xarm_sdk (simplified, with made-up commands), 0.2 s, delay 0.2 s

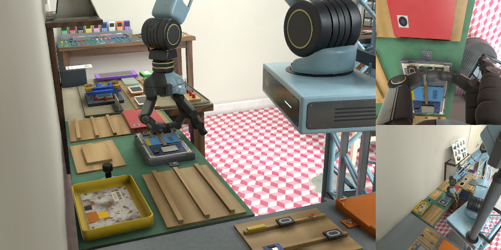R 448 -129 23, 1 0 -100, -97 -25 -1, 0, tips 0 -8 152, 30 100 174, 0 8 154, -30 102 173. Base. Camera 428 1025 442, -4 -94 -33, -100 5 -4
arm.set_servo_cartesian([447.5, -129.1, 22.7, -179.3, -0.2, -75.6])
arm.set_gripper_position(0)
arm.move_thumb(0.0, -8.4, 152.4)
arm.move_index(30.3, 100.2, 174.2)
arm.move_middle(0.0, 7.9, 154.3)
arm.move_ring(-30.3, 102.1, 173.1)
base.move(0.0, 0.0, 0.0)

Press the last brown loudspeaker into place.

arm.set_servo_cartesian([444.9, -130.2, 37.7, -179.7, -0.1, -75.7])
arm.set_gripper_position(385)
arm.move_thumb(0.0, -52.5, 175.3)
arm.move_index(30.3, 123.0, 158.2)
arm.move_middle(0.0, 50.2, 177.2)
arm.move_ring(-30.3, 121.3, 159.6)
base.move(0.1, 0.0, 0.0)
